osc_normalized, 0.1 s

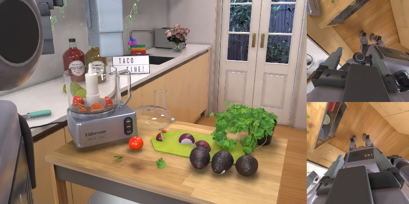R 279 10 486, 0 0 -100, 0 -100 0, 94. L 198 287 451, 0 0 -100, 3 -100 0, 94. Camera 211 -408 538, 29 90 -32, 95 -32 -2

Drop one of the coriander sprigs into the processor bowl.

[0.000, 0.000, 0.000, 0.000, 0.000, 0.000, -1.00, 0.082, 0.041, -0.073, 0.001, 0.002, 0.087, -0.85]
